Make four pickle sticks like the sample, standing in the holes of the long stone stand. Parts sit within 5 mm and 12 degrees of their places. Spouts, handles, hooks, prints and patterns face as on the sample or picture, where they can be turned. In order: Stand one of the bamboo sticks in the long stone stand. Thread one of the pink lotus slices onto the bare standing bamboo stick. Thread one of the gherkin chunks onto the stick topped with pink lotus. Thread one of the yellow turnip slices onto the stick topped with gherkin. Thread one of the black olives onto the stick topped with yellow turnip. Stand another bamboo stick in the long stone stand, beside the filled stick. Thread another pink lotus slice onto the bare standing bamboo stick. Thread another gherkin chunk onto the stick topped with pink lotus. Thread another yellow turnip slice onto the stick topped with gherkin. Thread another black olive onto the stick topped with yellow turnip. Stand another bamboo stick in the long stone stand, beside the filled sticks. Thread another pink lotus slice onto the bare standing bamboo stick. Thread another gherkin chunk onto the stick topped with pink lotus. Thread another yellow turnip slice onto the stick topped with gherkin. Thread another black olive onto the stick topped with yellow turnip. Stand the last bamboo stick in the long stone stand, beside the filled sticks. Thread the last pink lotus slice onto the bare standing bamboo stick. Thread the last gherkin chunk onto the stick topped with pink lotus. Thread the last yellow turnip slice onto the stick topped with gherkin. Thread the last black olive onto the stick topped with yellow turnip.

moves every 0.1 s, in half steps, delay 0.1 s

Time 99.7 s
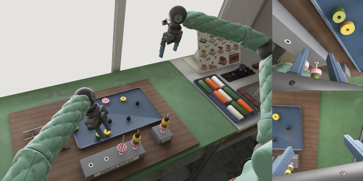C542 R562655500500600500573500569110e686620479 L487708399546588487527500596041e447635283

L457552546501474497500e492536542
L473542528502484499500e494530533
L489534512500492500500e495524525
L498520504500496500500e496518519
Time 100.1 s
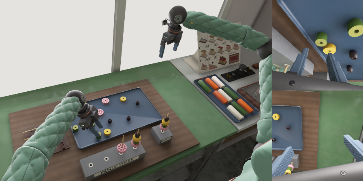C542 R562655500500600500573500569110e686620479 L480717406549587493515500599041e446639286

L500512500e498510516
L501504497e498510516
hold
hold
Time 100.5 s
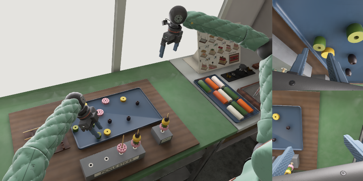C542 R562655500500600500573500569110e686620479 L480720407550587493514500599041e446640287

hold
hold
hold
L502496499
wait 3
L501512497500500500497
L501526497
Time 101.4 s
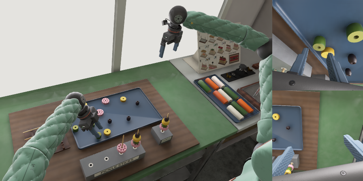C542 R562655500500600500573500569110e686620479 L480720407549587493514500599041e446641288

L501532497500500500497
L501526497
L501514497500500500497
L501504497
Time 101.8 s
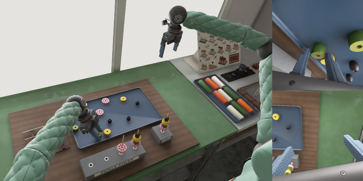C542 R562655500500600500573500569110e686620479 L481726407550587493514500599032e445644288

L501498497501500502497
hold
L501496497502500499497
hold
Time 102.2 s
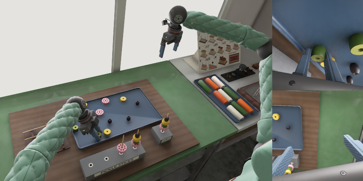C542 R562655500500600500573500569110e686620479 L481726407549587493514500599028e445644288

L501498497500500500500
L501498497500500500497
L501496497
L501492497e502498518
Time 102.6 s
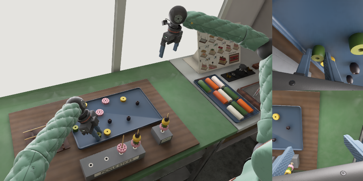C542 R562655500500600500573500569110e686620479 L480726407550586493514500599026e445644288

L500478500
L502462499
L502440496
L504420492e508474497
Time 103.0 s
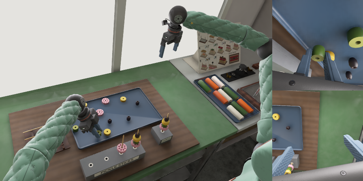C542 R562655500500600500573500569110e686620479 L481721407550586493514500599026e446641288

L513404479e510464486
L522400465e510464476
L532404452e509470463
L539408440e509472453
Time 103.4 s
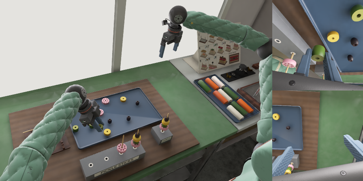C542 R562655500500600500573500569110e686620479 L485700401550587494514499599026e448632279

L543414435e510476450
L543416435e510478450
L539424440e510482457
L533434449
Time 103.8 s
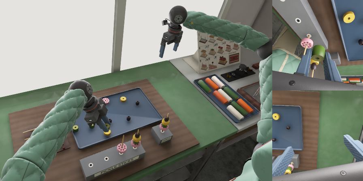C542 R562655500500600500573500569110e686620479 L493684388549587494514499599026e450626266

L525452462
L518466473
L513478484
L508486490
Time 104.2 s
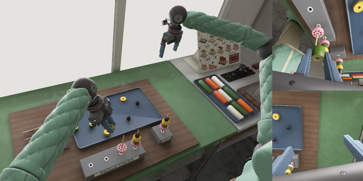C542 R562655500500600500573500569110e685620479 L497676382550587493514500599026e452625260

L503492493
hold
hold
hold
L517498496
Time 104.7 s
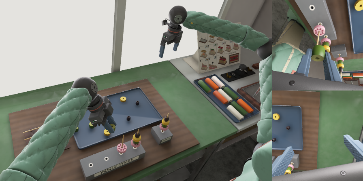C542 R562655500500600500573500569110e685620479 L497675382550586493514500599026e452625260

L533500495
L548500492e503490515
L554502490
L545502491
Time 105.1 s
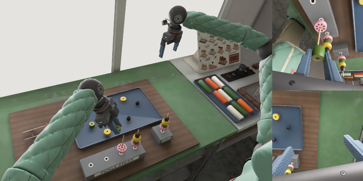C542 R562655500500600500573500569110e685620479 L505676381550587493514500599026e453623260

L533506495
L517512496500500500500
L508516497
L503518498
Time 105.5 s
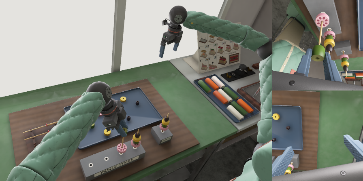C542 R562655500500600500573500569110e685620479 L510678380550587493514500599026e452623261

L502520496
L502526496
L501532497e493510514
L501542497e492514517
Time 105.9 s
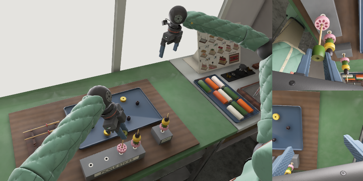C542 R562655500500600500573500569110e685620479 L510684380550586493514500599026e451625261

L502550499e491518518
L499558498e489524519
L499558498e490522521
L501558497
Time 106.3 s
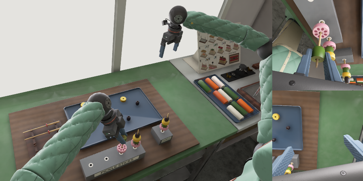C542 R562655500500600500573500569110e685620479 L510692380550586493514500599026e450627262

L502556496
L502548496
L501536497
L501522497
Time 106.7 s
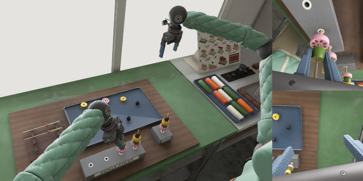C542 R562655500500600500573500569110e685620479 L510703380550586493514500599026e448632264

hold
hold
hold
L501500497500500500511
L501498497
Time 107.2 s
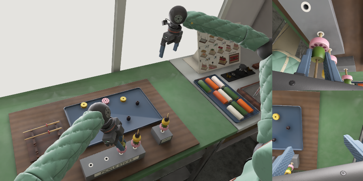C542 R562655500500600500573500569110e685620479 L510704380550586493514500599026e448633264

hold
hold
hold
hold
hold
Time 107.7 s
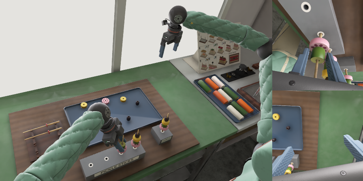C542 R562655500500600500573500569110e685620479 L510704380550586493514500599037e448633264

hold
L497480499503500515500
L496464501504500531500e519444511
L499458498506500537500
L502468499506500537478
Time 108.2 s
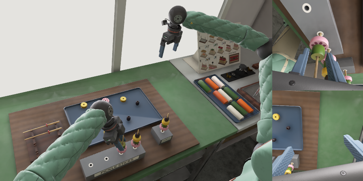C542 R562655500500600500573500569110e685620479 L509700380538592495514500599037e452624264

L499484498506500537500
L497498499503500537500
L496506498503500537500
L496506498504500534500e521456531
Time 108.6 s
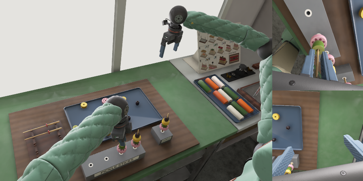C542 R562655500500600500573500569110e685620479 L509697380516599498514500599015e455616266

L499502498503500522500
hold
L501498497501500502500
hold
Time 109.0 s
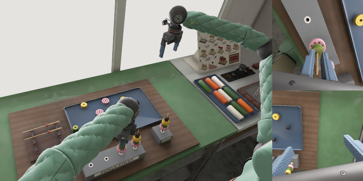C542 R562655500500600500573500569110e685620479 L508698381500600500514500599015e459610269

hold
L499504496
L501510497
L501514497
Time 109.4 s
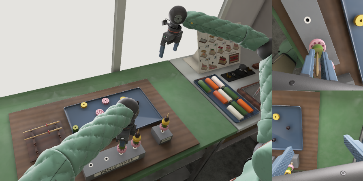C542 R562655500500600500573500569110e685620479 L508699380500600500514500599015e459610269

L501512497
hold
hold
hold
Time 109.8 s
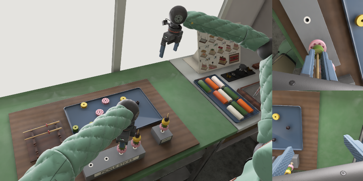C542 R562655500500600500573500569110e685620479 L508700380500600500514500599015e458611269

L499496496
L498486497
L487480499
L472478502
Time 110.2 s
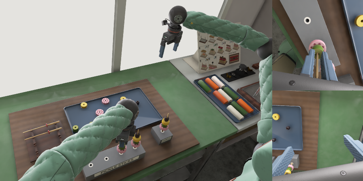C542 R562655500500600500573500569110e685620479 L507699380500600500514500599015e458611268

L451476506e496508493
L440474519501500497534e496508501
L456486549500500493500
L482504580498500487500
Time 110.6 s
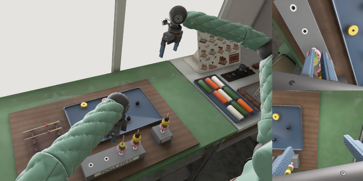C542 R562655500500600500573500569110e685620479 L498695384502600500514500599015e458611266

L503516601497500485500
L513520605497500485500e495518617
L517522604499500484500e498522618
L516520603500500483500e500530614
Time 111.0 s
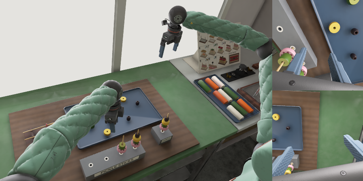C542 R562655501500600500573500569110e685620479 L499699407514599497514501599049e457615290

L514518599500500483500e499538609
L513520602499500484500e503542611
L513520602499500484500e506548612
L515522601499500484500e510550607
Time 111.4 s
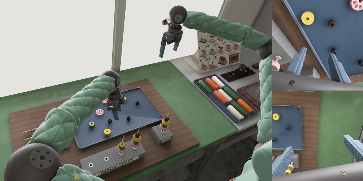C542 R562655500500600500573500569110e685620479 L502703428525597496514501599049e458621310

L516520603500500483500e511560609
L515518601500500483500e516560605
L512520600499498484500e521562606
L512518600499500484500e528564609
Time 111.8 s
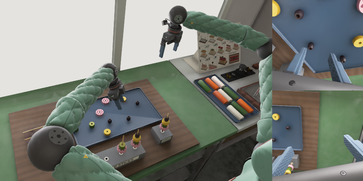C542 R562655500500600500573500569110e686620479 L505708448536593495514500599049e460628325

L514518599499500484500e533568606
L513520595499500484500e538568602
L512526579501500487500
L509530559500500490500
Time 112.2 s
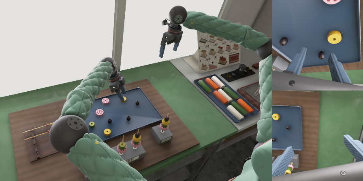C542 R562655500500600500573500569110e686620479 L507712468546588493514501599049e466639345

L505528533501498494500
L503524515
L501516502
L501510497500500500500
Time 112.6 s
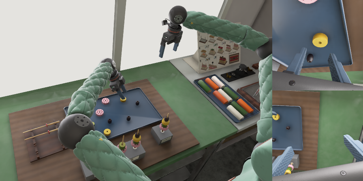C542 R562655500500600500573500569110e686620479 L508719475549587493514500599049e469648353

hold
hold
hold
hold
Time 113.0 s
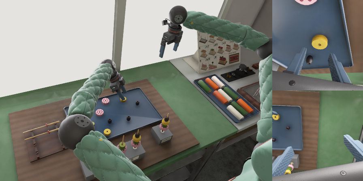C542 R562655500500600500573500569110e686620479 L508720475549587493514500599049e469648354

hold
hold
hold
L498496497
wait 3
L501508497
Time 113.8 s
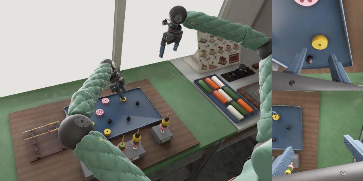C542 R562655500500600500573500569110e686620479 L508719475549587493514500599049e469648353

L501518497500500500495
L501524497e509524520
L501522497
L501520497502500499495
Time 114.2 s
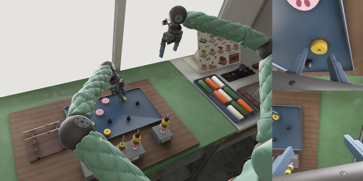C542 R562655500500600500573500569110e686620479 L508724475549587493514500599044e469650354

L501516497
L501508497500500500495
hold
L501500497500500500495
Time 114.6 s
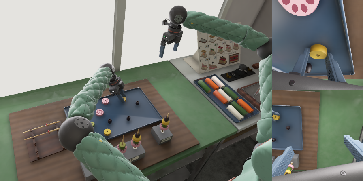C542 R562655500500600500573500569110e686620479 L508726475550587493514500599035e469652354

hold
hold
L501482497
L501462497
L500434493e511478505
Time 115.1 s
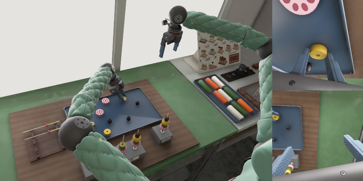C542 R562655500500600500573500569110e686620479 L508723475550586493514500599035e469650354

L499416481e508464497
L497408456
L493416430
L488436407
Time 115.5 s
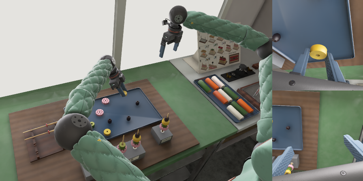C542 R562655500500600500573500569110e686620479 L508709470549587493514500599035e468642349

L487450395e463476421
L487460388e464476415
L489458387e467478411
L490460389e469486412
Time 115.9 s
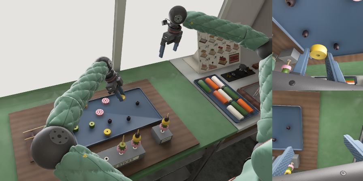C542 R562655500500600500573500569110e685620479 L505699449550587494513499599035e459634329

L488460385e472490408
L486460386e476490408
L486462386e479492405
L487460388e482494406
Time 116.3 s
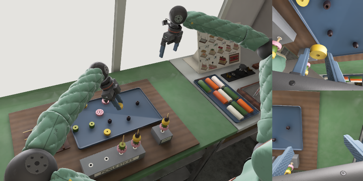C542 R562655500500600500573500569110e686620479 L502691426550587494513499599035e453629308

L487460388e485500406
L487460388e488502404
L489462387e492504402
L488462392e495506411
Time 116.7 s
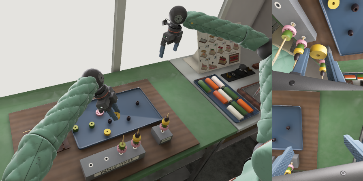C542 R562655500500600500573500569110e686620479 L500683404550587494513499599035e450628285

L488466404
L491472422
L495480443
L496486462
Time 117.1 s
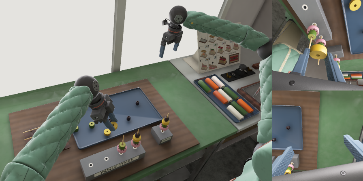C542 R562655500500600500573500569110e686620479 L497677385550586494513500599035e450629263

L499490477
L499494488
L501496494
hold
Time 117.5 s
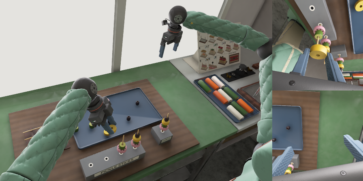C542 R562655500500600500573500569110e685620479 L497676382550586493514500599035e450630260

hold
hold
hold
L503498501
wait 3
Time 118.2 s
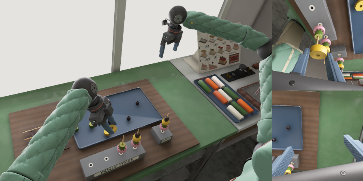C542 R562655500500600500573500569110e685620479 L497676382550586493514500599035e450630260

L517498496
L532500493e502492513
L548500492
L552500491
L546504493
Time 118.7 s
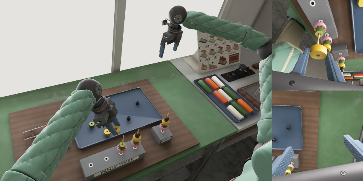C542 R562655500500600500573500569110e686620479 L504677381550587493514500599035e450628261

L532506493
L518512495
L508516497
L503520498
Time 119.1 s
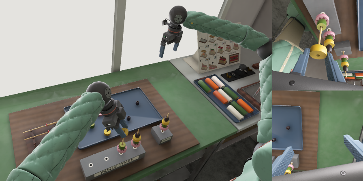C542 R562655500500600500573500569110e685620479 L510679380550586493514500599035e450628262

L501520497
L501524497
L501530497e496508512
L501540497
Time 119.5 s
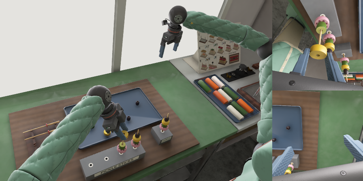C542 R562655500500600500573500569110e685620479 L510684380550586493514500599035e449630262

L501546497
L499552498
L499552498
L501544497
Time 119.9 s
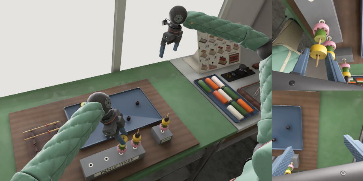C542 R562655500500600500573500569110e685620479 L510693380550586493514500599035e448634263

L501532497501500502500
L501518497
hold
hold
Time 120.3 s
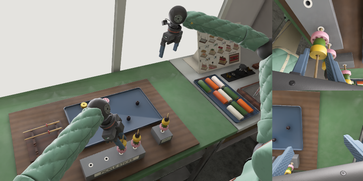C542 R562655500500600500573500569110e685620479 L509698380550586493513500599035e447636263

hold
L502500499500500500516e500496510
L503498498
hold
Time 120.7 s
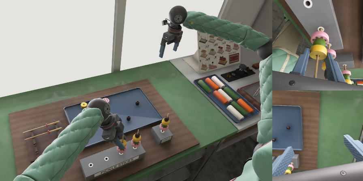C542 R562655500500600500573500569110e685620479 L509698380550586493513500599037e448635263

hold
L501496497
hold
hold
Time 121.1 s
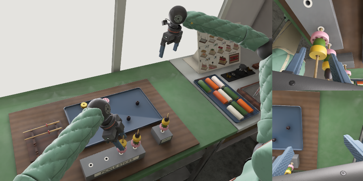C542 R562655500500600500573500569110e685620479 L510699380550586493513500599051e448635263

hold
L486490500
L466482504
L447476514
L443476529500500500495
